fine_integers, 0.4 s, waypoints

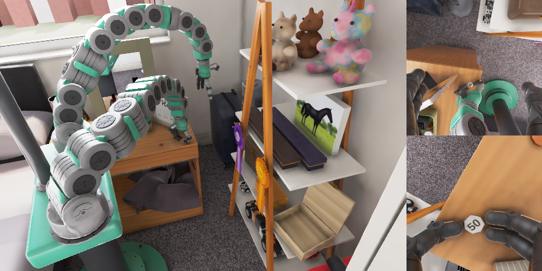R 547 302 639, 0 0 -100, -44 90 0, 26, tips 0 -22 130, 12 21 130, -12 21 130. L 695 282 914, 0 0 -100, -7 -100 0, 126, tips 0 75 145, 12 -74 147, -12 -74 147. Camera 216 -858 1519, 30 76 -58, 91 -41 -6
54663,30236,63932,-7129,30571,-38,2609,0,-2220,12963,1151,2099,13042,-1152,2098,13046,69453,28179,91434,31397,-1056,-10,12610,0,7515,14544,1152,-7410,14652,-1151,-7410,14652

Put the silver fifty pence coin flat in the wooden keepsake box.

54664,30234,63932,-7143,30639,5,1524,0,-1820,12963,1151,1485,13055,-1152,1483,13059,69464,28179,91439,31397,-1057,-7,12610,0,7516,14543,1151,-7410,14652,-1152,-7410,14652
